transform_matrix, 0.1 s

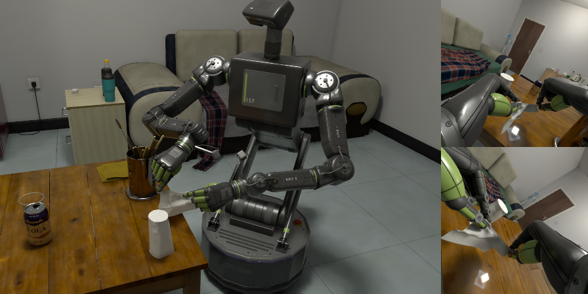R 557 -180 691, 37 -32 -87, 93 5 38, 0, tips 14 38 126, 17 50 125, 7 45 63, -10 43 56, -22 41 51. L 555 -82 691, 13 -94 -33, -97 -5 -26, 0, tips 14 -40 125, 16 -52 126, 7 -45 64, -11 -42 57, -22 -41 52. Camera 1427 360 1323, -84 -33 -43, -39 92 5
right matrix: 0.078 0.925 0.371 0.557 0.947 0.047 -0.316 -0.180 -0.310 0.377 -0.873 0.691; gripper: 0.000; thumb: 0.014 0.038 0.126; index: 0.017 0.050 0.125; middle: 0.007 0.045 0.063; ring: -0.010 0.043 0.056; little: -0.022 0.041 0.051
left matrix: -0.223 -0.966 0.132 0.555 -0.350 -0.047 -0.936 -0.082 0.910 -0.255 -0.327 0.691; gripper: 0.000; thumb: 0.014 -0.040 0.125; index: 0.016 -0.052 0.126; middle: 0.007 -0.045 0.064; ring: -0.011 -0.042 0.057; little: -0.022 -0.041 0.052

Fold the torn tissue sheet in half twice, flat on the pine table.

right matrix: 0.078 0.925 0.371 0.557 0.947 0.047 -0.316 -0.181 -0.310 0.377 -0.873 0.691; thumb: 0.016 0.053 0.121; index: 0.019 0.039 0.122; little: -0.021 0.041 0.051
left matrix: -0.224 -0.966 0.133 0.555 -0.350 -0.047 -0.936 -0.081 0.910 -0.256 -0.327 0.691; gripper: 0.001; thumb: 0.015 -0.051 0.122; index: 0.018 -0.044 0.123; middle: 0.007 -0.045 0.065; ring: -0.010 -0.042 0.057; little: -0.021 -0.041 0.053
